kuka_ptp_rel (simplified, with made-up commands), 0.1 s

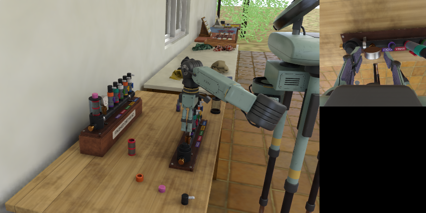R joints -81 103 68 130 66 98 140, 553 71 944, 0 0 -100, -23 -97 0, 60. Torso joints 613. Base. Camera 559 1189 1459, 10 -93 -36, -99 -12 2

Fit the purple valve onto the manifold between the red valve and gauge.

PTP_REL {A1 1.86, A2 1.25, A3 -1.83, A4 -1.50, A5 -1.95, A6 1.22, A7 0.61}
GRIP(34.1)
